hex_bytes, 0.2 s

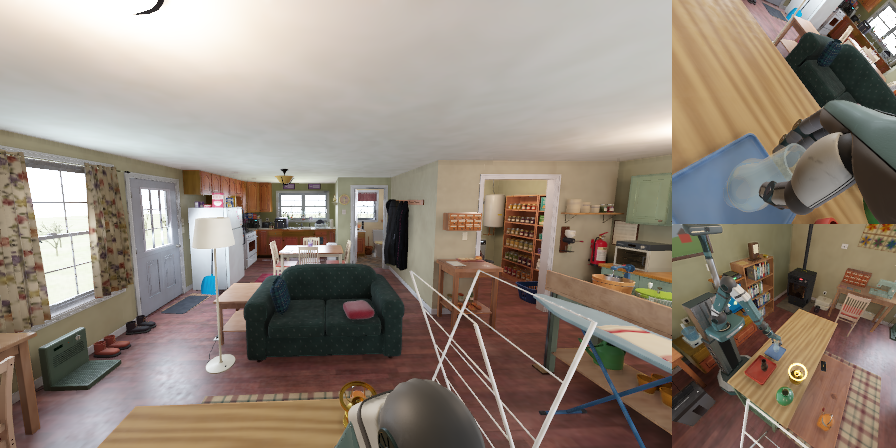R -37 740 492, 0 100 0, -37 0 93, 29, tips 15 25 124, 22 68 125, 4 69 125. Camera 851, 0 10 100, 100 0 0

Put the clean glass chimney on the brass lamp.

7FC8017AF800800800D9C800800800800800800800800800
